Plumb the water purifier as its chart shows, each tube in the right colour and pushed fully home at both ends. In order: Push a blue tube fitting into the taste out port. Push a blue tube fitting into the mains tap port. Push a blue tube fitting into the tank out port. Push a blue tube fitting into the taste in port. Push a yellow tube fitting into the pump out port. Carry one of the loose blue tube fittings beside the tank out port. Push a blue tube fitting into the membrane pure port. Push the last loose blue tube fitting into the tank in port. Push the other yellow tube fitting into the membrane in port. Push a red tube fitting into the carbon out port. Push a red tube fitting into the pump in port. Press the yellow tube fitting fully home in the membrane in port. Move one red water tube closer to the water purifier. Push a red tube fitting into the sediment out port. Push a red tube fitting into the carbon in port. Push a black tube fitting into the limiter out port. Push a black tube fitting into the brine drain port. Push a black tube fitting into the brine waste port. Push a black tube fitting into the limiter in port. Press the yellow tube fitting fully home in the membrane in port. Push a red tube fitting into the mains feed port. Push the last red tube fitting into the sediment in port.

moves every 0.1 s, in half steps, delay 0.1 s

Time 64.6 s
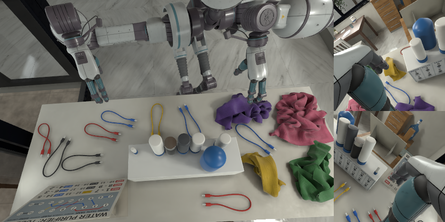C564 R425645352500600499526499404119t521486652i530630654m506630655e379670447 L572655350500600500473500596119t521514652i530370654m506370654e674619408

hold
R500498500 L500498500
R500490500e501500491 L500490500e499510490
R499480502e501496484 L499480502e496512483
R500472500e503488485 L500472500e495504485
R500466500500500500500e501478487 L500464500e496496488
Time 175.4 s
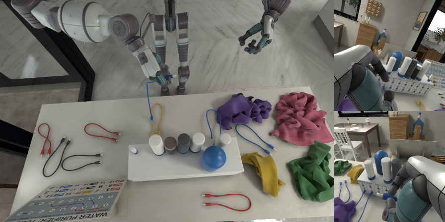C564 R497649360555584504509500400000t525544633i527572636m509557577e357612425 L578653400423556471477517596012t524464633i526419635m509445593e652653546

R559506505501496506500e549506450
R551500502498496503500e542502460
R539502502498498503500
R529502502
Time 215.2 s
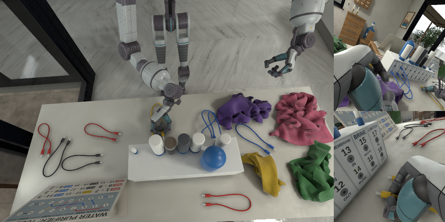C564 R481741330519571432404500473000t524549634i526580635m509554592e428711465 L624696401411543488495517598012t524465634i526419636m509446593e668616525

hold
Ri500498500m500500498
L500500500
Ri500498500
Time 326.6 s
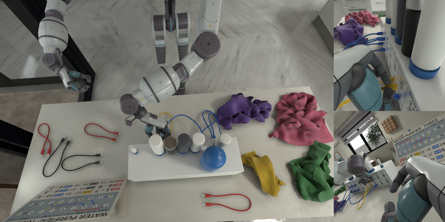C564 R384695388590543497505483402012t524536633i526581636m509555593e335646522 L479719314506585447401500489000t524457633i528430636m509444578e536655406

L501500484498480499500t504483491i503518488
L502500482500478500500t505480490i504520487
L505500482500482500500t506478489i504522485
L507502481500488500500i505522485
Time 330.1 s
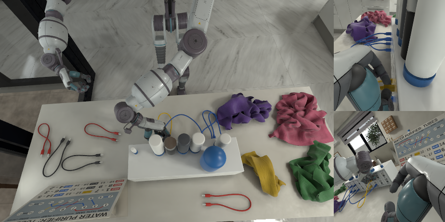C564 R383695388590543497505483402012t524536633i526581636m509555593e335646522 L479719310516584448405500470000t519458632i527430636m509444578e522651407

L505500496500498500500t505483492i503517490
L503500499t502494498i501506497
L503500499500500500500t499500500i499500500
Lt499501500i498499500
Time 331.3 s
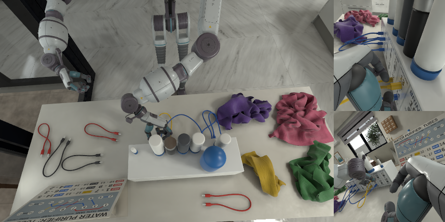C564 R384695388590543497505483402012t524536633i526581636m509555593e335646522 L478720314506580440401500490012t523465633i526420635m509447587e537657407

L501502506m500499504
Li500501500
L500500500500500500500m500500502
hold
Lm500500502
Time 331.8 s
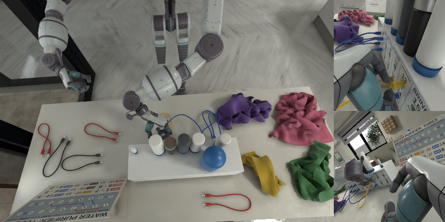C564 R384695388590543497505483402012t524536633i526581636m509555593e335646522 L478720315503579438400500495009t524462633i526421635m509446592e541658407

L499500497500496500500
L500500496500490500500
L498502496500488500500m499499501e475492498
L498502496501490498500
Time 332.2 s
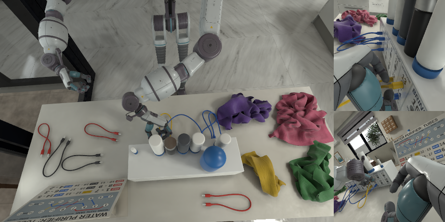C564 R384695388590543497505483402012t524536633i526581636m509555593e335646522 L478720315506579439401499490009t524462633i526421635m509446593e539658407

hold
L501498498500498500500
L501498498
hold
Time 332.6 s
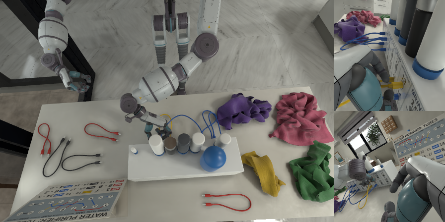C564 R384695388590543497505483402012t524536633i526581636m509555593e335646522 L478720315509579439401500486009t524462633i526421635m508445593e536657407

hold
Lm501500500
Lt500499500i500502500
Lt500496500i501505500
hold
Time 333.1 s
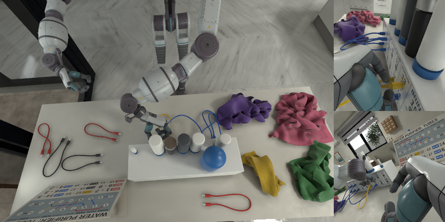C564 R384695388590543497505483402012t524536633i526581636m509555593e335646522 L478720315508579439401500486009t524462633i526422635m509445593e536657407

Lt500496500i501505500
Lt500497500i500505500
Li500505500
Lt500497500i500505500
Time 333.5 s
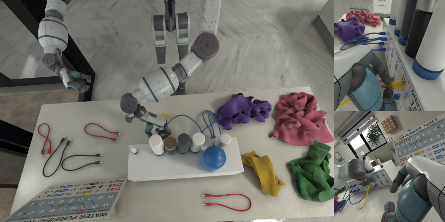C564 R384695388590543497505483402012t524536633i526581636m509555593e335646522 L478720315508579439401500486001t524458633i527428635m509445593e536657407

Lt500496500i500500499
Lt500501500i500501499
Lt501492496i502509495m500500498
Lt502485491i503517491m500501496
Lt504478487i505522486
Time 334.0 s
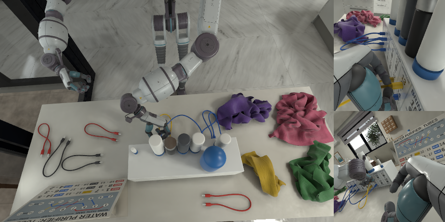C564 R384695388590543497505483402012t524536633i526581636m509555593e335646522 L479720315508579439401500486000t524456633i527430635m509445592e536657407

Lt503480488m500500496
Li502522485m500500496
Lt504480489m500500496
Lm500500496
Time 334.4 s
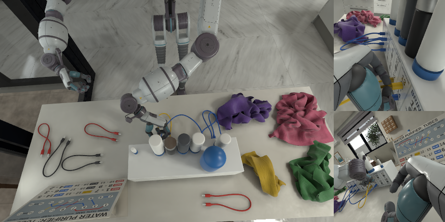C564 R384695388590543497505483402012t524536633i526581636m509555593e335646522 L479720315509579439401500486000t523454632i527430636m509446587e536657407

Lm500500496
hold
Lt504480489i504523485m500500496
hold
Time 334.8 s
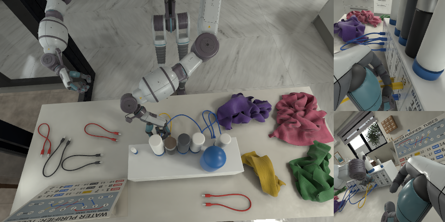C564 R384695388590543497505483402012t524536633i526581636m509555593e335646522 L479720315509579439401500486000t523454632i528430636m509446582e536657407

hold
L497502493500494500500t505479488m500498499
L498502489502486501500
L499502487502482501500
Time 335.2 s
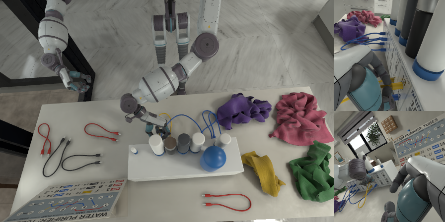C564 R384695388590543497505483402012t524536633i526581636m509555593e335646522 L478720315510579439401500483000t523453632i527430637m509445579e533657407

L498502484500482500500
L500504481500482500500
L501504479501484498500
hold
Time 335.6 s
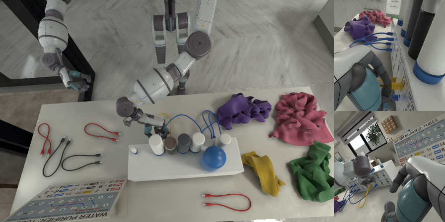C564 R384695389590543497505482402012t524536633i526581636m509555593e335646522 L478720314518579441405499470000t521452631i527430637m509444579e523655409

hold
hold
R506512483502502504500 L503502492t507481490e497506505
R511522464503506507500 L501502498500500500500t506488494i503516490m500501503e500510507
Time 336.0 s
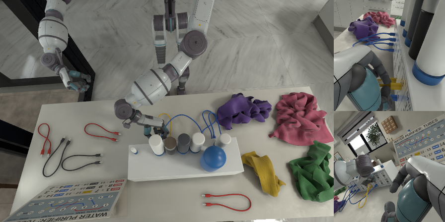C564 R384695388590543497505483402012t524536633i526581636m509555593e335646521 L478720314519579442405500468000t520452631i527430637m509444579e523656409

R516532449505510508500 L500502500t504501500i500501496m500502509e500506504
R519538441505512510500 L501500498t503511503i498490499m500500509
R524544432507514512500 L503492499500506500500t503513503i498488499m500500508
R527546425507516514500 L504482505500514500500t504514503i499488500m499500508
